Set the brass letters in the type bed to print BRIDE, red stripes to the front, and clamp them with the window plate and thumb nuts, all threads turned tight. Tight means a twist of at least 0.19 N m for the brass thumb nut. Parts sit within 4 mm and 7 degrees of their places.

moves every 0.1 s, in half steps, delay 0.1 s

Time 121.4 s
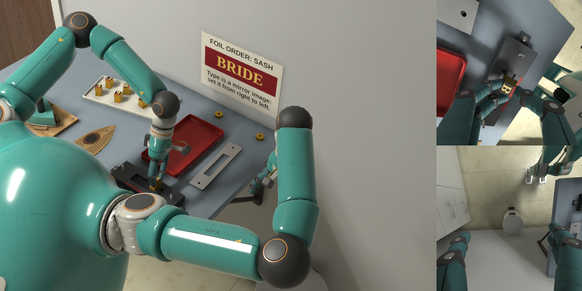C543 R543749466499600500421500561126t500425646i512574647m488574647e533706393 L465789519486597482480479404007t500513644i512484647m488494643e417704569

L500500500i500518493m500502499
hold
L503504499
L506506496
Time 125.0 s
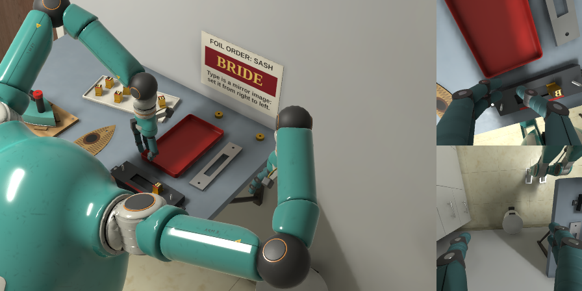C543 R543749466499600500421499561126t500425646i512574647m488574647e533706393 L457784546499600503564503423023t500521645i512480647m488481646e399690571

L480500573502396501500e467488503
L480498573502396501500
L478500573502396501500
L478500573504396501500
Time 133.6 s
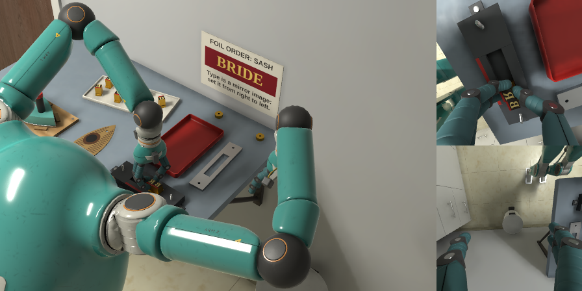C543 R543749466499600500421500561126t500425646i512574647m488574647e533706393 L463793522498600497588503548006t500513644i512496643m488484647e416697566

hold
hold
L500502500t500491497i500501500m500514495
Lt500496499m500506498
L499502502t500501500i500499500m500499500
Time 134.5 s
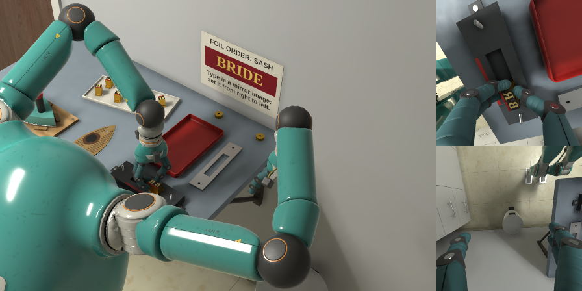C543 R543749466499600500421500561126t500425646i512574647m488574647e533706393 L463793522498600497588503548012t500516645i512493643m488480647e416695565

L498468506500502500500t500501500i500499500m500500499
L495464532500506500500i500495501m500502499
L490470562500516500500t500501500i500493502m500502500
L485480594500538500500t500502501i500492503
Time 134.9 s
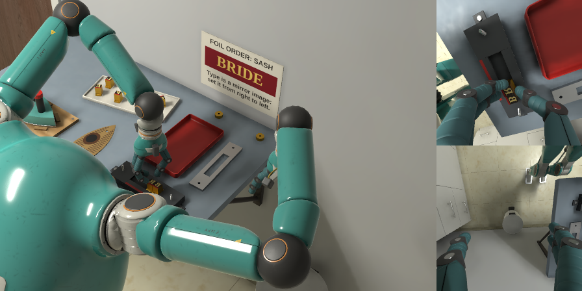C543 R543749466499600500421499561126t500425646i512574647m488574647e533706393 L461785529498600497590503542017t500518645i512487644m488480646e408693568

L481490616498560499500
L479498627499576497500i500497501
L480500629499584497500i500498501e427530535
L479500628499586497500e438524524
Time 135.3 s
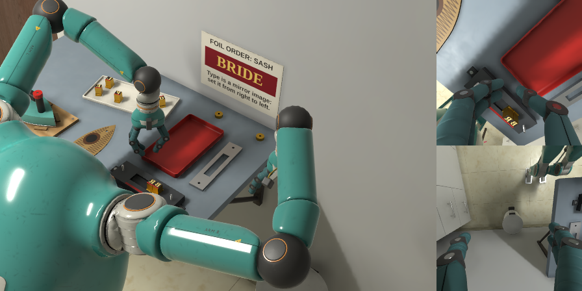C543 R543749466499600500421499561126t500425646i512574647m488574647e533706393 L457784552498600497600502499021t500520645i512482646m488481647e392700578

L479500628499588496500
L479500628501588496500
L480500631501588496500
L480500629501586496500
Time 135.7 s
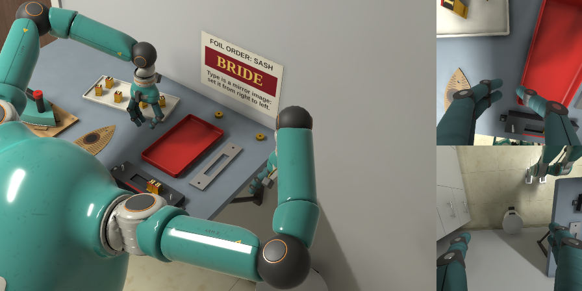C543 R543749466500600500421499561126t500425646i512574647m488574647e533707393 L453784580498600499580501439022t500520646i512481647m488481647e381707582

L479502627501582496500e485522507
L482506619501564496500
L485512605501544496500
L488524572503524499500
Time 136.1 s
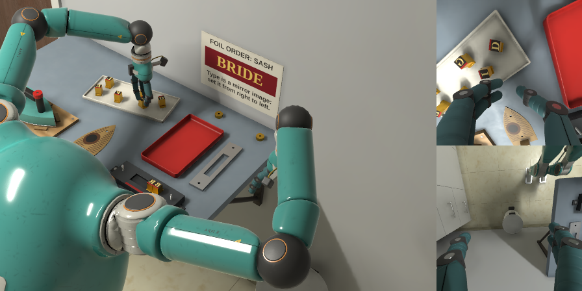C543 R543749466499600500421500561126t500425646i512574647m488574647e533706393 L447785610500600499536499407022t500520646i512481647m488481647e380713584

L494526538
L499518515
hold
hold
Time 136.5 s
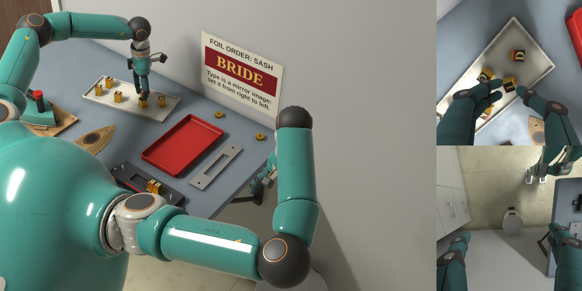C543 R543749466499600500421500561126t500425646i512574647m488574647e533706393 L447789615500600500532500405022t500520646i512481647m488481647e381715584

hold
L503512499
L504524499498500499500t500497500i500503500m500503500
L503528499t500496499i500503499m500503499
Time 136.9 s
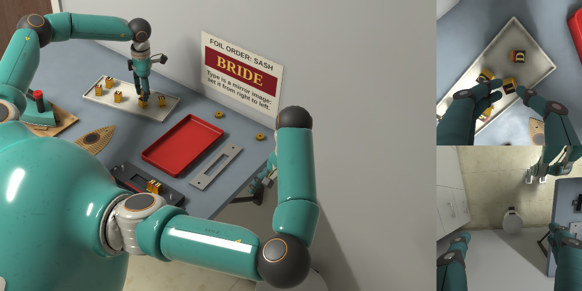C543 R543749466499600500421499561126t500425646i512574647m488574647e533706393 L447792615500600500532500405021t500519646i512482647m488482647e382717584

L500524500t500497500i500503500m500503500
L500514500t500496499i500504499m500503499
Lt500492497i500506498m500506498
Lt500489495i500508497m500509497
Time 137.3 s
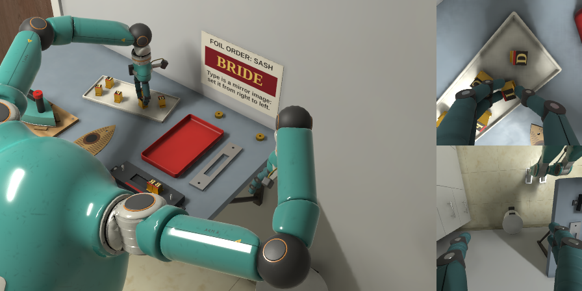C543 R543749466499600500421499561126t500425646i512574647m488574647e533706393 L447795615500600500532500405013t500516645i512487646m488484646e382718584

L500502500t500488495i500508497m500511496
L500500500
L500494500t500489496i500504499m500513496
L500488500
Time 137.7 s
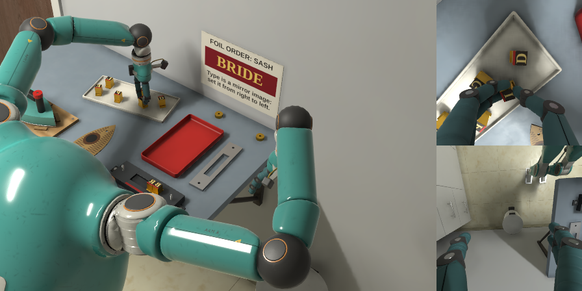C543 R543749466499600500421500561126t500425646i512574647m488574647e533706393 L447794615500600500532500405007t500513644i512494643m488483646e382718584

L502476501m500515495
L500468500t500490496i500502499m500517494
L500466500
L500470500
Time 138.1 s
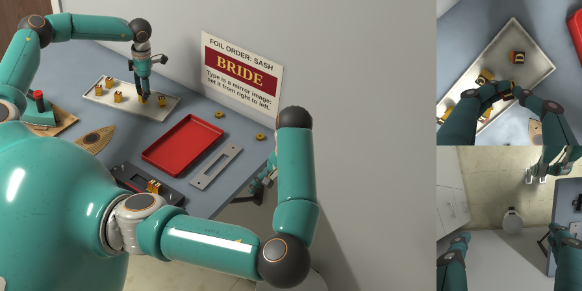C543 R543749466499600500421500561126t500425646i512574647m488574647e533706393 L447788615500600500532500405006t500513644i512495643m488483647e381716584

L500482500
L500494500
hold
hold
L502486484500496500500
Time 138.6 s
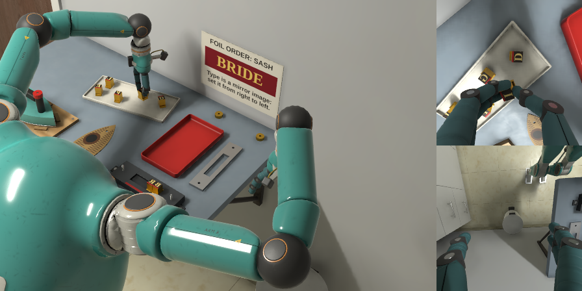C543 R543749466499600500421500561126t500425646i512574647m488574647e533706393 L447786615500600500532500405006t500513644i512495643m488483647e381715584

L503472463503492499500
L506474430503476497500e479462492
L509484399503456497500
L510492386504438495500e485458488
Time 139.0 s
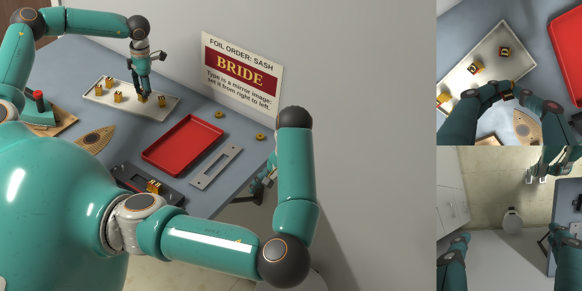C543 R543749466499600500421499561126t500425646i512574647m488574647e534707394 L449782601502600502549501413006t500513644i512495643m488483647e377708583

L510496386505426493500
L509502388503422492500
L509502388503424491500
L510498391503424491500
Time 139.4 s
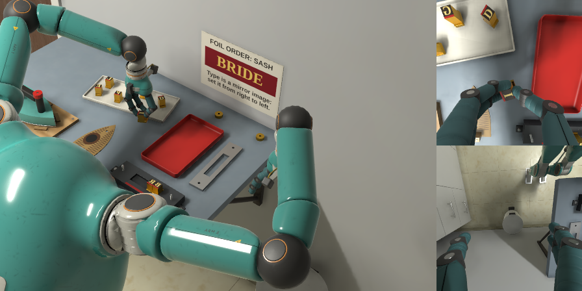C543 R543749466499600500421500561126t500425646i512574647m488574647e534706394 L452782573507599509590497457006t500513644i512495643m488483647e377701580

L511500393502426490500t500490496i500502500m500517493
L511500395500428487500e545470482
L510500397501428485500e555468478
L510500397501428485500e565468473
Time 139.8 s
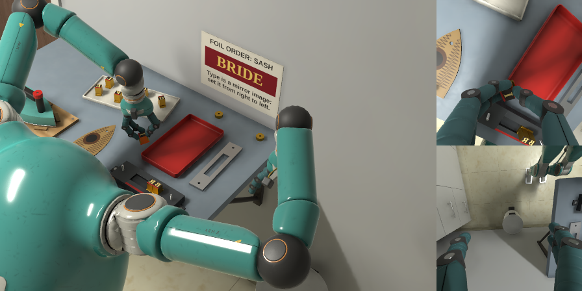C543 R543749466499600500421500561126t500425646i512574647m488574647e534706394 L454782553510598514599489503006t500513644i512496643m488483647e387695576

L511500393499432485500
L510506386498440487500
L510506402499458491500
L507510428498478495500
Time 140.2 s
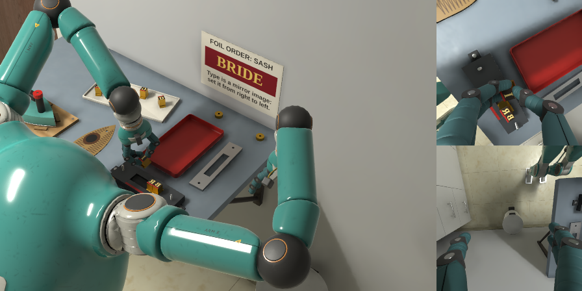C543 R543749466499600500421500561126t500425646i512574647m488574647e534706394 L457783528514597519587479544006t500513644i512496643m488483647e406690568

L504520459
L501530485
L501526498
L500512500m500518493
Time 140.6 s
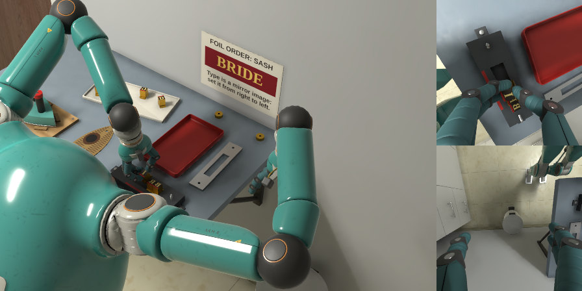C543 R543749466499600500421500561126t500425646i512574647m488574647e534706394 L457788525514597518586479546006t500513644i512496643m488483647e412693566

hold
hold
hold
L501502498
L501504496500498500500
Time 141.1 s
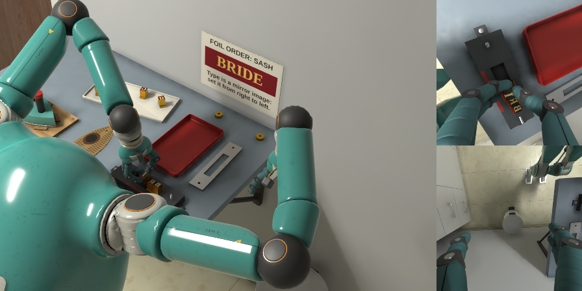C543 R543749466499600500421500561126t500425646i512574647m488574647e533706393 L457788524514597518586479546006t500513644i512496643m488484647e412693566

L502508494
L503508497
L503508499
L499506497
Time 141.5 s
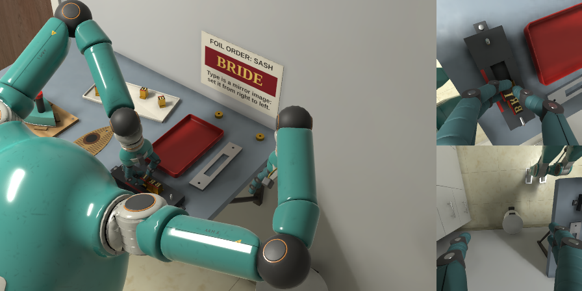C543 R543749466499600500421500561126t500425646i512574647m488574647e533706393 L458790524514597518586479547006t500513644i512496643m488484647e414694565

L497504497499500502500e504496495
L495502496497500503500
L500502500488500509500
L504504506479500516500
